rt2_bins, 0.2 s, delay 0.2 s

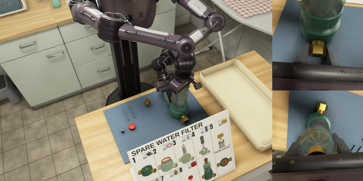R 527 68 157, 0 0 -100, 34 -94 0, 72. L 465 68 28, 76 1 -64, 1 -100 0, 40. Base. Camera 1099 -322 1046, -60 19 -78, 38 92 -7

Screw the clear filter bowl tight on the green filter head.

0 128 128 128 128 128 49 112 128 128 128 128 128 128 181 128 128 128
